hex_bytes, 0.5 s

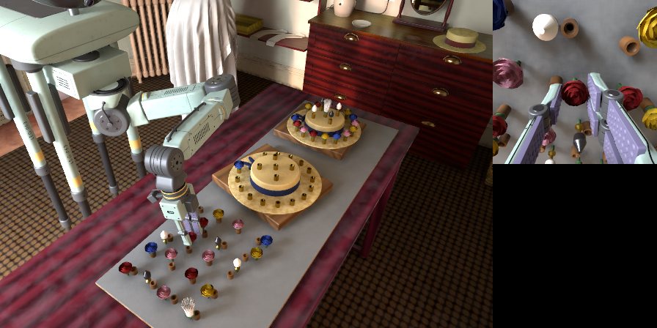R -145 775 654, 16 99 -6, 33 0 95, 28. Base. Camera 1639, 1 63 78, 100 -1 0

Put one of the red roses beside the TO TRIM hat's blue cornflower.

7F68017CF800800800D57800800800
